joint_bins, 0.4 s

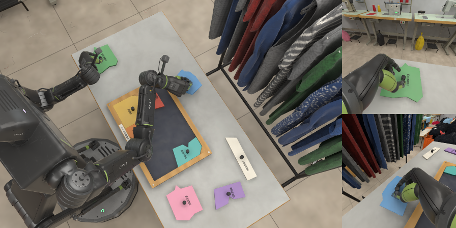R joints 46 1 -45 71 -19 -90 128, 657 -93 75, 64 15 -76, 22 -97 0, 3, tips 15 34 125, 15 60 126, 7 44 66, -10 41 59, -22 41 53. L joints 7 11 -21 120 -41 -113 119, 428 292 54, 58 16 -80, 26 -97 0, 17, tips 15 -24 124, 15 -69 125, 6 -43 74, -10 -40 66, -21 -39 59. Torso joints 416. Base. Camera 212 -477 1336, 21 24 -95, 74 -67 0

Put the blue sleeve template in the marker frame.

104 172 127 206 161 139 89 0 128 128 128 128 128 128 128 128 128 128 128 128 128 128 128 128 128 128 128 128 128 128 44 128 128 128 128 128 128 128 128 128 128 128 128 128 128 128 127 128 128 128
